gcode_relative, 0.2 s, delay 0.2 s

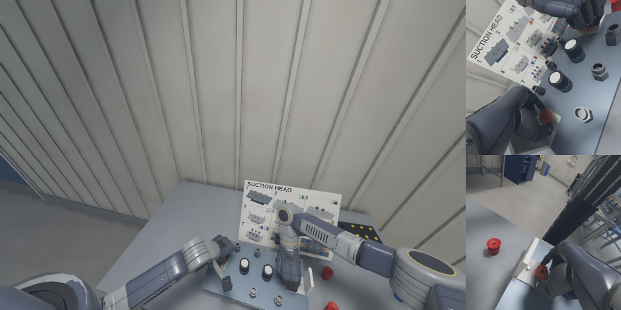R 391 -125 98, 0 -15 -99, -100 3 0, 15, tips 15 26 125, 15 67 126, 6 43 74, -10 40 66, -22 39 60. L 391 134 98, 0 15 -99, -87 49 7, 15, tips 15 -26 125, 15 -68 126, 6 -44 74, -10 -40 66, -21 -39 59. Base. Camera 120 23 767, 82 21 -54, 25 -97 0

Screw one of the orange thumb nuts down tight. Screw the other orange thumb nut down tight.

T1 G91 G1 X0.5 Y0.2 Z-0.6 A0.1 B-1.8 C-14.6 S0.0
T1 M100 (thumb) 1.6 12.1 -4.0
T1 M100 (index) 2.8 -11.1 -3.8
T1 M100 (middle) 0.1 -0.1 -3.3
T1 M100 (ring) 0.0 0.0 -2.3
T1 M100 (little) 0.0 0.0 -2.0
T2 G91 G1 X-0.6 Y0.2 Z-0.2 A0.0 B2.7 C-14.0 S0.0
T2 M100 (thumb) 1.1 -11.7 -4.7
T2 M100 (index) 2.0 13.0 -4.1
T2 M100 (middle) 0.1 0.2 -3.2
T2 M100 (ring) 0.0 -0.1 -3.0
T2 M100 (little) 0.3 0.1 -2.5
